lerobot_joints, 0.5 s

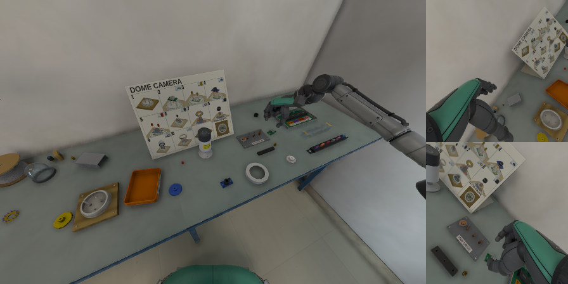R joints 76 47 -54 74 80 -62 -21, 672 -252 797, 0 0 -100, 78 63 1, 26, tips 15 18 124, 15 75 125, 6 43 74, -10 40 66, -22 39 60. L joints -16 74 75 120 88 -98 14, 397 445 1032, 0 0 -100, -100 0 0, 96, tips 15 12 123, 21 -106 124, 4 -106 125, -13 -107 122, -28 -104 102. Torso joints 144. Base. Head 0 32. Camera 202 0 1179, 68 0 -74, 0 -100 0
{"right_j1.pos": 76.3, "right_j2.pos": 46.5, "right_j3.pos": -54.1, "right_j4.pos": 74.3, "right_j5.pos": 80.2, "right_j6.pos": -62.5, "right_j7.pos": -21.4, "right_grip.pos": 27, "right_thumb_x.pos": 15.0, "right_thumb_y.pos": 18.2, "right_thumb_z.pos": 124.3, "right_index_x.pos": 15.5, "right_index_y.pos": 74.7, "right_index_z.pos": 125.2, "right_middle_x.pos": 6.0, "right_middle_y.pos": 43.4, "right_middle_z.pos": 74.0, "right_ring_x.pos": -10.1, "right_ring_y.pos": 40.2, "right_ring_z.pos": 66.0, "right_little_x.pos": -21.6, "right_little_y.pos": 38.8, "right_little_z.pos": 59.5, "left_j1.pos": -16.5, "left_j2.pos": 73.6, "left_j3.pos": 75.2, "left_j4.pos": 119.7, "left_j5.pos": 87.7, "left_j6.pos": -97.9, "left_j7.pos": 13.9, "left_grip.pos": 100, "left_thumb_x.pos": 15.1, "left_thumb_y.pos": 12.0, "left_thumb_z.pos": 123.1, "left_index_x.pos": 21.1, "left_index_y.pos": -105.7, "left_index_z.pos": 124.2, "left_middle_x.pos": 4.0, "left_middle_y.pos": -106.2, "left_middle_z.pos": 125.3, "left_ring_x.pos": -12.5, "left_ring_y.pos": -106.9, "left_ring_z.pos": 121.5, "left_little_x.pos": -28.1, "left_little_y.pos": -104.4, "left_little_z.pos": 102.2, "t1.pos": 143.8, "forward.pos": 0.0, "left.pos": 0.0, "turn_left.pos": 0.0, "pan.pos": 0.0, "tilt.pos": 32.2}

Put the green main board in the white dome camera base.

{"right_j1.pos": 77.2, "right_j2.pos": 40.1, "right_j3.pos": -52.8, "right_j4.pos": 56.2, "right_j5.pos": 83.0, "right_j6.pos": -60.7, "right_j7.pos": -35.6, "right_grip.pos": 22, "right_thumb_x.pos": 15.0, "right_thumb_y.pos": 19.9, "right_thumb_z.pos": 124.2, "right_index_x.pos": 14.6, "right_index_y.pos": 73.3, "right_index_z.pos": 125.1, "right_middle_x.pos": 6.0, "right_middle_y.pos": 43.6, "right_middle_z.pos": 75.0, "right_ring_x.pos": -9.6, "right_ring_y.pos": 40.2, "right_ring_z.pos": 66.3, "right_little_x.pos": -20.6, "right_little_y.pos": 38.8, "right_little_z.pos": 59.5, "left_j1.pos": -16.5, "left_j2.pos": 73.5, "left_j3.pos": 75.2, "left_j4.pos": 119.7, "left_j5.pos": 87.7, "left_j6.pos": -98.0, "left_j7.pos": 13.9, "left_grip.pos": 100, "left_thumb_x.pos": 15.1, "left_thumb_y.pos": 12.0, "left_thumb_z.pos": 123.1, "left_index_x.pos": 21.1, "left_index_y.pos": -105.7, "left_index_z.pos": 124.2, "left_middle_x.pos": 4.0, "left_middle_y.pos": -106.2, "left_middle_z.pos": 125.3, "left_ring_x.pos": -12.5, "left_ring_y.pos": -106.9, "left_ring_z.pos": 121.5, "left_little_x.pos": -28.1, "left_little_y.pos": -104.4, "left_little_z.pos": 102.2, "t1.pos": 143.9, "forward.pos": 0.0, "left.pos": 0.0, "turn_left.pos": 0.0, "pan.pos": 0.0, "tilt.pos": 32.3}
